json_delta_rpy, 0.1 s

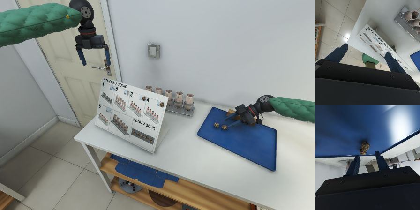R 703 -409 57, 2 72 -70, -100 3 0, 45. L 805 297 375, 0 0 -100, 0 -100 0, 110. Base. Camera 149 -2 642, 77 0 -63, 0 -100 0

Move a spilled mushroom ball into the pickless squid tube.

{"right": {"position": {"x": -0.3, "y": 1.7, "z": 0.2}}}
